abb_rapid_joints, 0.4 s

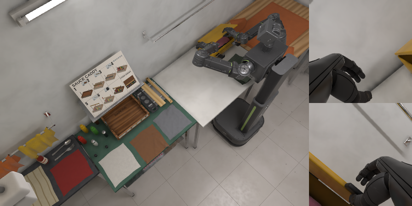R joints 68 54 -97 134 -16 -81 97, 512 -150 240, 67 0 -74, 74 0 67, 27, tips 13 19 105, 18 59 105, 3 59 105, -11 60 102, -23 61 91. L joints 109 37 -126 122 29 -66 109, 545 116 231, 31 0 -95, -95 1 -31, 26, tips 12 -20 105, 17 -59 105, 4 -59 106, -11 -59 102, -23 -61 92. Torso joints 780. Base. Camera -370 1203 1821, 43 -24 -87, -64 -76 -10
T_ROB_R: MoveAbsJ [68.4,54.4,-96.9,134.3,-16.4,-81.1,96.7], vmax, fine, tool0;
T_ROB_R: g_MoveTo 27.3;
T_ROB_R: Set_thumb [12.6,19.2,104.5];
T_ROB_R: Set_index [17.6,59.0,104.9];
T_ROB_R: Set_middle [3.0,59.2,105.0];
T_ROB_R: Set_ring [-10.6,59.8,101.9];
T_ROB_R: Set_little [-23.0,60.8,91.5];
T_ROB_L: MoveAbsJ [108.8,37.2,-125.8,121.7,28.9,-66.0,108.8], vmax, fine, tool0;
T_ROB_L: g_MoveTo 26.4;
T_ROB_L: Set_thumb [12.5,-19.7,104.6];
T_ROB_L: Set_index [17.5,-58.6,105.3];
T_ROB_L: Set_middle [3.6,-58.9,105.6];
T_ROB_L: Set_ring [-10.8,-59.0,102.2];
T_ROB_L: Set_little [-23.1,-61.1,91.8];
Set_torso [780.0];
Set_base [0.0,0.0,0.0];

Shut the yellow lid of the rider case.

T_ROB_R: MoveAbsJ [55.2,54.4,-92.8,133.4,-26.5,-80.7,96.3], vmax, fine, tool0;
T_ROB_R: g_MoveTo 26.5;
T_ROB_R: Set_thumb [12.6,19.6,104.4];
T_ROB_R: Set_ring [-10.6,59.7,101.9];
T_ROB_R: Set_little [-22.9,61.4,91.4];
T_ROB_L: MoveAbsJ [108.9,37.2,-125.8,121.7,28.9,-66.0,108.7], vmax, fine, tool0;
T_ROB_L: Set_thumb [12.5,-19.8,104.6];
T_ROB_L: Set_index [17.4,-59.4,105.5];
T_ROB_L: Set_middle [3.6,-59.5,105.6];
T_ROB_L: Set_ring [-10.4,-59.5,101.6];
T_ROB_L: Set_little [-23.1,-61.2,91.8];
Set_base [0.1,-0.1,0.0];
